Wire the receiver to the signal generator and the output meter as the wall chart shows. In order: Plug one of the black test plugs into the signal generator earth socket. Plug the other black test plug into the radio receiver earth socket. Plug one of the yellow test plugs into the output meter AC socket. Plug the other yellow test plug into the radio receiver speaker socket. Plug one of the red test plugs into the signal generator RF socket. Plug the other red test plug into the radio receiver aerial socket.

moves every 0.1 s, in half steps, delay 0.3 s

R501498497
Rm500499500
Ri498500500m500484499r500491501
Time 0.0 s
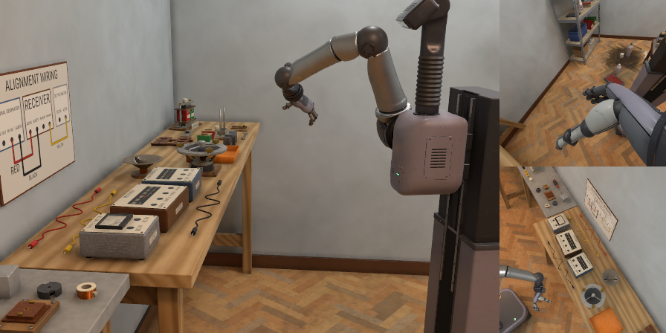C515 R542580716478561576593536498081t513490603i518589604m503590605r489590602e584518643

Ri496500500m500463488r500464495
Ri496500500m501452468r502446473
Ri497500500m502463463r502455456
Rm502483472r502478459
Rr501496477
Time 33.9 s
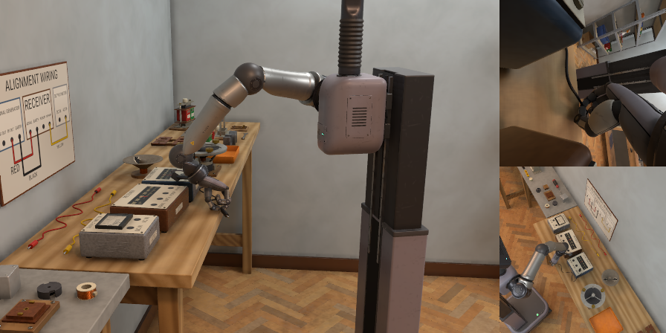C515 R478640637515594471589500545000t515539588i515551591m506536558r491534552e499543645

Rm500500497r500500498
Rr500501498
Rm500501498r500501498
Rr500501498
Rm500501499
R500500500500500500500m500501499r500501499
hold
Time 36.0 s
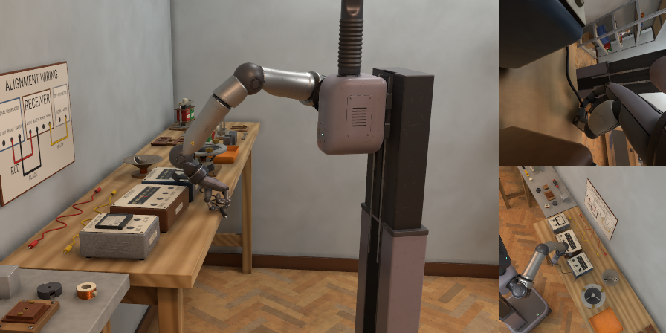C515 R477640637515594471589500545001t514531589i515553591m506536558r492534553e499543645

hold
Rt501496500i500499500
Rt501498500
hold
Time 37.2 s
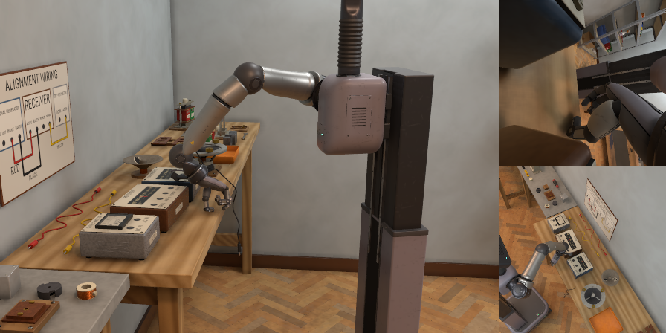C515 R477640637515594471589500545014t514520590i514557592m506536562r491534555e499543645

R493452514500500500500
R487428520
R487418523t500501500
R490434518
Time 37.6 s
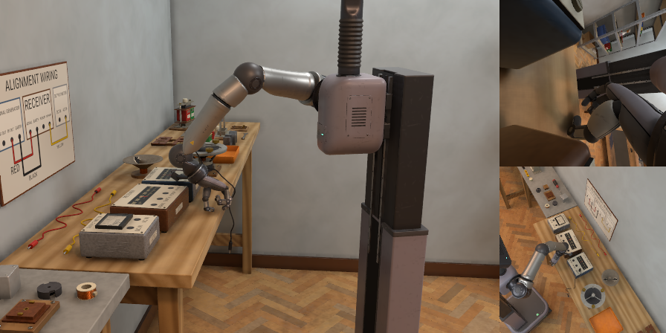C515 R477638637515594471589500545013t515521591i514557592m506536562r491534555e500541645

R494456513t499500500
hold
hold
hold
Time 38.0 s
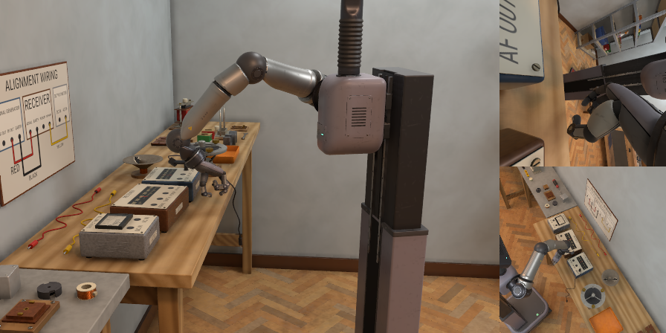C515 R475627641514594471589500545012t515522591i514557592m506536562r491534555e502534646

hold
hold
hold
hold
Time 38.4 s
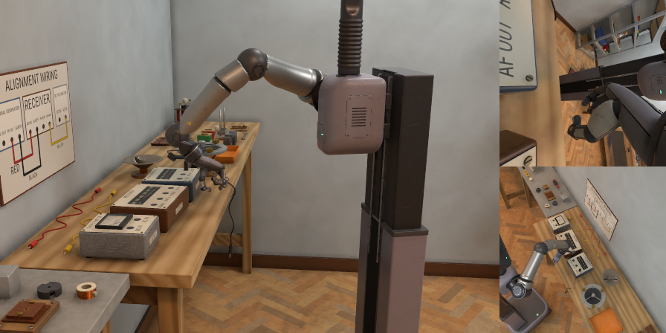C515 R475625641515594471589500545013t514521591i514557592m506536562r491534555e502533647

hold
hold
R502498499
hold
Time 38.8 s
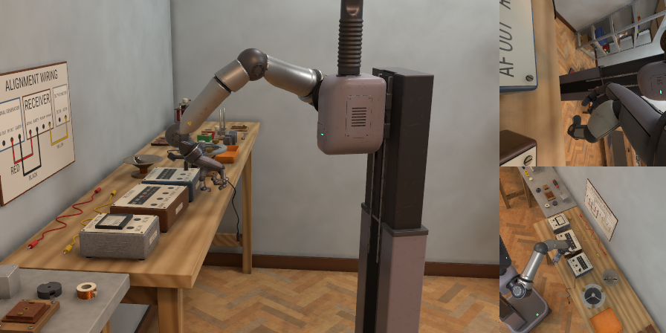C515 R475625641515594471589500545013t514521591i514557592m506536562r491534555e502533647

hold
hold
hold
hold
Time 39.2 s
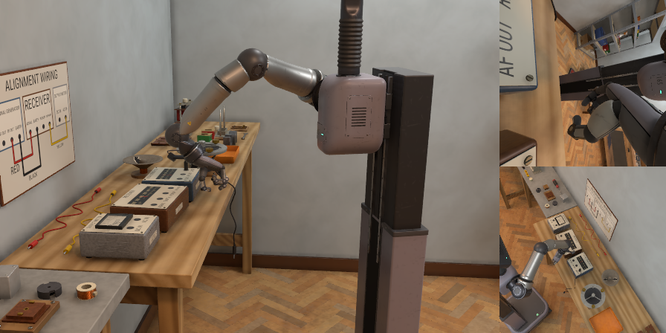C515 R475625641515594471589500545013t514521591i514557592m506536562r491534555e502533647

hold
hold
hold
hold
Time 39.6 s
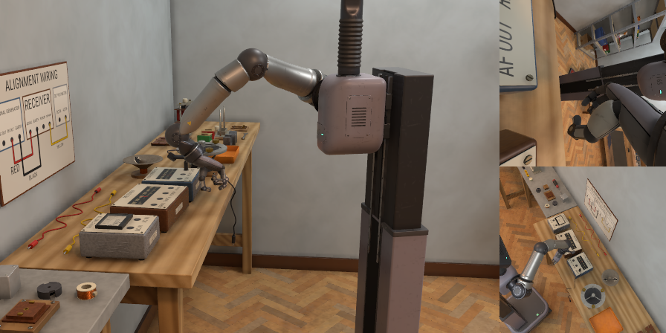C515 R475625641515594471589500545013t514521591i514557592m506536562r491534555e502533647

hold
hold
hold
hold
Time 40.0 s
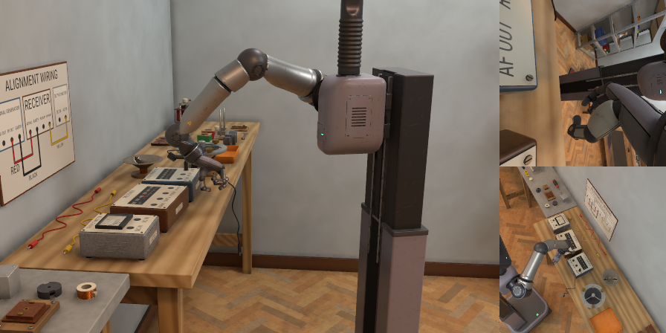C515 R475625641515594471589500545013t514521591i514557592m506536562r491534555e502533647

hold
hold
hold
hold
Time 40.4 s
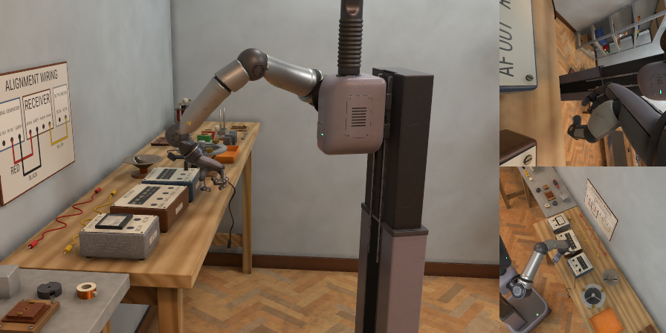C515 R475625641515594471589500545013t514521591i514557592m506536562r491534555e502533647

hold
hold
hold
hold
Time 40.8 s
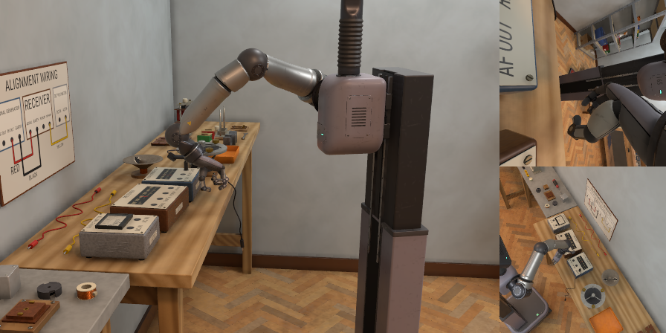C515 R475625641515594471589500545013t514521591i514557592m506536562r491534555e502533647

hold
hold
hold
hold
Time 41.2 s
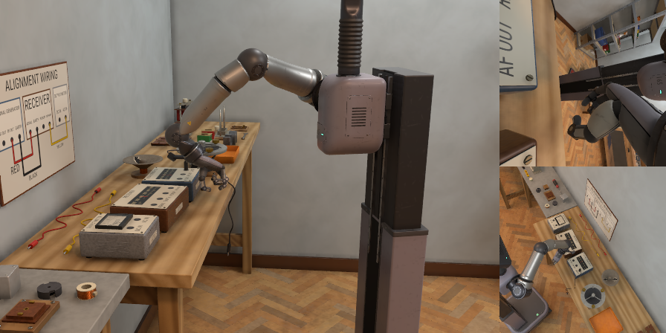C515 R475625641515594471589500545013t514521591i514557592m506536562r491534555e502533647

hold
hold
hold
hold
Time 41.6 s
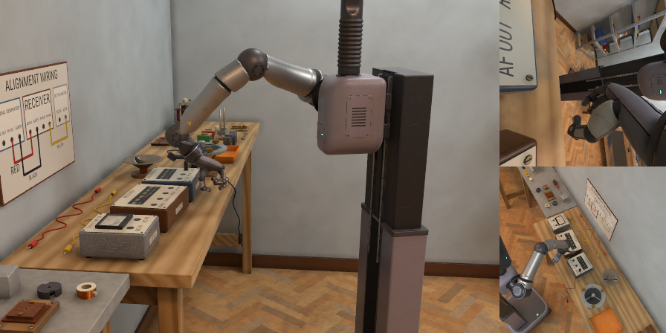C515 R475625641515594471589500545013t514521591i514557592m506536562r491534555e502533647

hold
hold
hold
hold
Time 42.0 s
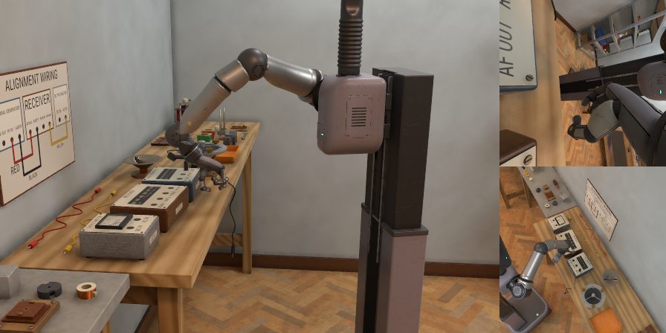C515 R475625641515594471589500545013t514521591i514557592m506536562r491534555e502533647

hold
hold
hold
hold
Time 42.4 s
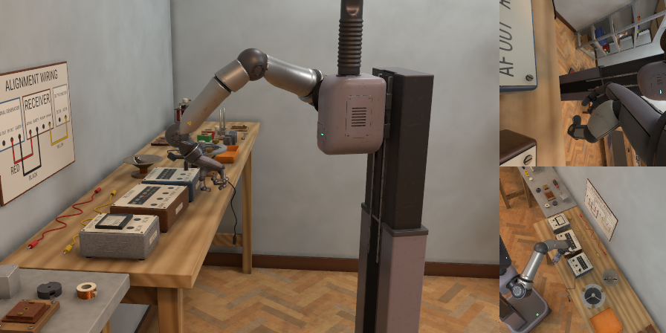C515 R475625641515594471589500545013t514521591i514557592m506536562r491534555e502533647

hold
hold
hold
hold
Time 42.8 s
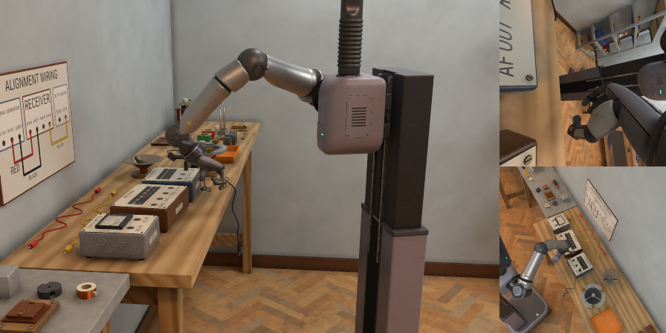C515 R475625641515594471589500545013t514521591i514557592m506536562r491534555e502533647

hold
hold
hold
hold
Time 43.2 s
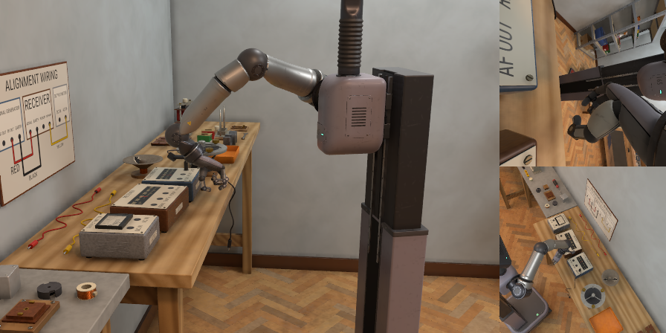C515 R475625641515594471589500545013t514521591i514557592m506536562r491534555e502533647

hold
hold
hold
hold
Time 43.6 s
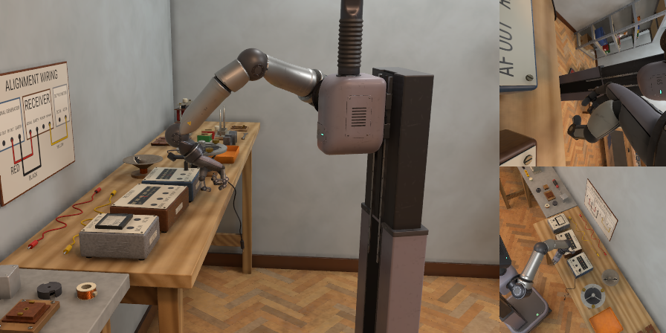C515 R475625641515594471589500545013t514521591i514557592m506536562r491534555e502533647

hold
hold
hold
hold
